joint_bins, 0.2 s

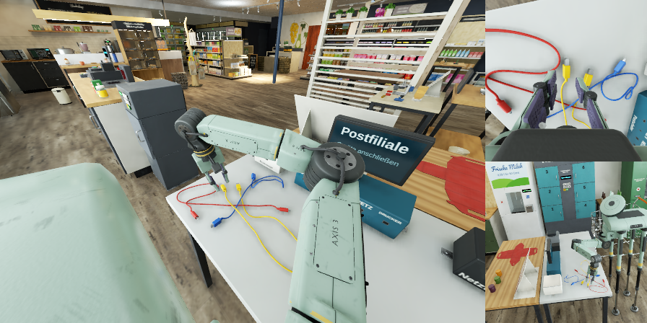R joints -17 106 -83 97 -84 104 -141, 478 454 56, 25 -7 -97, 94 -24 26, 34. Torso joints 579. Base. Camera 217 63 475, 57 59 -58, 72 -69 0

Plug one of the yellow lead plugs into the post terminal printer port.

129 126 126 130 126 126 129 41 128 128 128 128
